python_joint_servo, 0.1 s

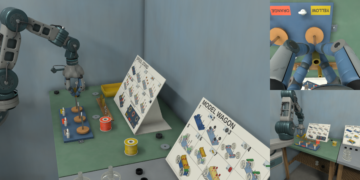R joints 12 -44 12 115 -2 51 -24, 511 154 923, 1 3 -100, 54 84 3, 8, tips 0 -13 157, 14 0 157, 0 15 157, -14 0 156. Torso joints 570. Base. Camera 698 -1315 1544, 8 92 -39, 100 -9 0
arm.servo_j([0.207, -0.762, 0.212, 2.012, -0.034, 0.898, -0.413])
arm.gripper.move(0.008)
arm.move_thumb(0.000, -0.013, 0.157)
arm.move_index(0.014, 0.000, 0.157)
arm.move_middle(0.000, 0.015, 0.157)
arm.move_ring(-0.014, 0.000, 0.156)
torso.move(0.570)
base.move(0.000, 0.000, 0.000)

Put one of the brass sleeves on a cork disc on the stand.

arm.servo_j([0.208, -0.762, 0.213, 2.014, -0.034, 0.895, -0.414])
arm.gripper.move(0.000)
arm.move_thumb(0.000, -0.001, 0.152)
arm.move_index(-0.004, 0.002, 0.146)
arm.move_middle(0.001, -0.004, 0.147)
arm.move_ring(0.002, 0.002, 0.147)
